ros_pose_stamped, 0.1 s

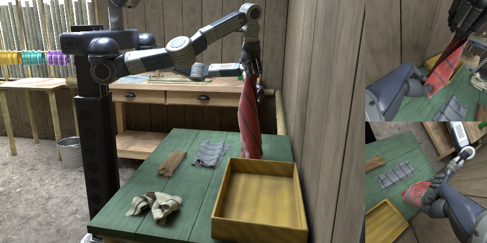R 616 -43 369, 24 -42 -88, -22 86 -47, 0, tips 15 44 124, 21 53 126, 5 50 126, -13 47 122, -28 49 109. L 605 72 228, -36 -68 -64, -88 47 0, 0, tips 15 -40 125, 21 -53 126, 3 -50 126, -12 -47 122, -28 -49 109. Base. Camera 684 -1299 580, -26 92 -30, 96 26 -2
right_pose: {position: {x: 0.6164, y: -0.0434, z: 0.3690}, orientation: {x: -0.135, y: 0.960, z: -0.230, w: 0.091}}
right_gripper: {position: 0.0000}
right_thumb: {thumb_x: 0.0154, thumb_y: 0.0435, thumb_z: 0.1243}
right_index: {index_x: 0.0213, index_y: 0.0531, index_z: 0.1264}
right_middle: {middle_x: 0.0053, middle_y: 0.0499, middle_z: 0.1261}
right_ring: {ring_x: -0.0127, ring_y: 0.0468, ring_z: 0.1217}
right_little: {little_x: -0.0277, little_y: 0.0490, little_z: 0.1094}
left_pose: {position: {x: 0.6045, y: 0.0722, z: 0.2277}, orientation: {x: 0.466, y: -0.777, z: 0.219, w: 0.362}}
left_gripper: {position: 0.0000}
left_thumb: {thumb_x: 0.0152, thumb_y: -0.0403, thumb_z: 0.1253}
left_index: {index_x: 0.0207, index_y: -0.0528, index_z: 0.1263}
left_middle: {middle_x: 0.0029, middle_y: -0.0501, middle_z: 0.1256}
left_ring: {ring_x: -0.0122, ring_y: -0.0468, ring_z: 0.1219}
left_little: {little_x: -0.0278, little_y: -0.0493, little_z: 0.1092}
base: {forward: 0.0000, left: 0.0000, turn_left: 0.000}

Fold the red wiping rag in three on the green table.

right_pose: {position: {x: 0.6191, y: -0.0449, z: 0.3661}, orientation: {x: -0.077, y: 0.970, z: -0.215, w: 0.085}}
right_thumb: {thumb_x: 0.0176, thumb_y: 0.0685, thumb_z: 0.1121}
right_index: {index_x: 0.0190, index_y: 0.0347, index_z: 0.1188}
right_middle: {middle_x: 0.0051, middle_y: 0.0408, middle_z: 0.1211}
right_ring: {ring_x: -0.0127, ring_y: 0.0475, ring_z: 0.1217}
right_little: {little_x: -0.0276, little_y: 0.0489, little_z: 0.1094}
left_pose: {position: {x: 0.6094, y: 0.0834, z: 0.2370}, orientation: {x: 0.466, y: -0.778, z: 0.218, w: 0.362}}
left_thumb: {thumb_x: 0.0181, thumb_y: -0.0698, thumb_z: 0.1119}
left_index: {index_x: 0.0196, index_y: -0.0342, index_z: 0.1179}
left_middle: {middle_x: 0.0044, middle_y: -0.0421, middle_z: 0.1213}
left_ring: {ring_x: -0.0122, ring_y: -0.0467, ring_z: 0.1219}
left_little: {little_x: -0.0277, little_y: -0.0493, little_z: 0.1092}
base: {forward: -0.0001, left: -0.0002, turn_left: 0.000}
